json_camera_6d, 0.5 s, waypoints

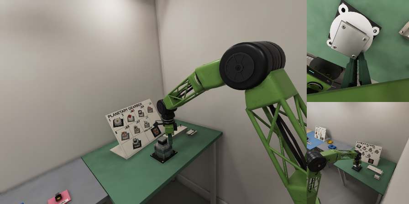R 104 253 871, 12 96 26, 5 -27 96, 7. Camera 548, -11 -96 -26
{"arm": {"position": [0.104, 0.253, 0.871], "rotation": [-0.992, 0.099, 0.082, 0.053, -0.269, 0.962], "gripper": 0.007}}

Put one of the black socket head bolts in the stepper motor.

{"arm": {"position": [0.104, 0.253, 0.870], "rotation": [-0.991, 0.098, 0.089, 0.060, -0.270, 0.961], "gripper": 0.022}}
